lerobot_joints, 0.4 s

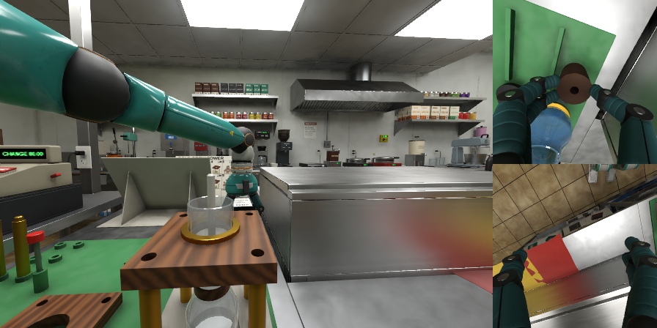R joints 103 89 -62 107 116 -109 -43, 377 -321 360, 0 0 -100, 0 100 0, 126, tips 0 -75 146, 12 74 147, -12 74 147. L joints 94 38 -89 52 -78 77 -21, 612 187 82, 1 0 -100, 61 -79 1, 37, tips 0 27 145, 12 -27 146, -12 -27 146. Torso joints 480. Base. Head 19 4. Camera 195 30 282, 94 33 -7, 33 -95 0
{"right_j1.pos": 103.5, "right_j2.pos": 88.7, "right_j3.pos": -62.1, "right_j4.pos": 106.5, "right_j5.pos": 115.9, "right_j6.pos": -108.9, "right_j7.pos": -42.8, "right_grip.pos": 100, "right_thumb_x.pos": 0.0, "right_thumb_y.pos": -74.9, "right_thumb_z.pos": 145.6, "right_index_x.pos": 11.5, "right_index_y.pos": 73.6, "right_index_z.pos": 146.7, "right_middle_x.pos": -11.5, "right_middle_y.pos": 73.7, "right_middle_z.pos": 146.7, "left_j1.pos": 94.2, "left_j2.pos": 38.2, "left_j3.pos": -89.4, "left_j4.pos": 51.6, "left_j5.pos": -78.0, "left_j6.pos": 77.3, "left_j7.pos": -21.4, "left_grip.pos": 30, "left_thumb_x.pos": 0.0, "left_thumb_y.pos": 27.4, "left_thumb_z.pos": 144.7, "left_index_x.pos": 11.5, "left_index_y.pos": -26.7, "left_index_z.pos": 146.1, "left_middle_x.pos": -11.5, "left_middle_y.pos": -27.3, "left_middle_z.pos": 146.2, "t1.pos": 480.4, "forward.pos": 0.0, "left.pos": 0.0, "turn_left.pos": 0.0, "pan.pos": 19.1, "tilt.pos": 3.8}

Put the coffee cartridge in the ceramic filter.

{"right_j1.pos": 103.5, "right_j2.pos": 88.7, "right_j3.pos": -62.1, "right_j4.pos": 106.6, "right_j5.pos": 115.9, "right_j6.pos": -108.8, "right_j7.pos": -42.8, "right_grip.pos": 100, "right_thumb_x.pos": 0.0, "right_thumb_y.pos": -74.9, "right_thumb_z.pos": 145.6, "right_index_x.pos": 11.5, "right_index_y.pos": 73.6, "right_index_z.pos": 146.8, "right_middle_x.pos": -11.5, "right_middle_y.pos": 73.6, "right_middle_z.pos": 146.8, "left_j1.pos": 100.4, "left_j2.pos": 44.1, "left_j3.pos": -87.7, "left_j4.pos": 60.4, "left_j5.pos": -76.2, "left_j6.pos": 83.4, "left_j7.pos": -16.8, "left_grip.pos": 18, "left_thumb_x.pos": 0.0, "left_thumb_y.pos": 3.4, "left_thumb_z.pos": 135.7, "left_index_x.pos": 11.5, "left_index_y.pos": -8.7, "left_index_z.pos": 141.1, "left_middle_x.pos": -11.5, "left_middle_y.pos": -7.3, "left_middle_z.pos": 140.2, "t1.pos": 480.5, "forward.pos": -0.1, "left.pos": 0.1, "turn_left.pos": 0.0, "pan.pos": 19.1, "tilt.pos": 3.8}
